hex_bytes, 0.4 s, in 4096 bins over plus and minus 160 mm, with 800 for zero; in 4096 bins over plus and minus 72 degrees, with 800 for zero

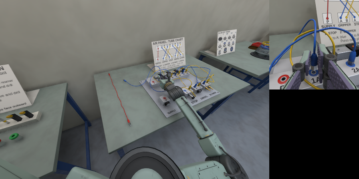R 215 443 612, -14 18 97, 99 1 14, 12. Base. Camera 1354, 0 69 72, 100 0 0

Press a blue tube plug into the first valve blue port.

787800817800800800FFF800800800
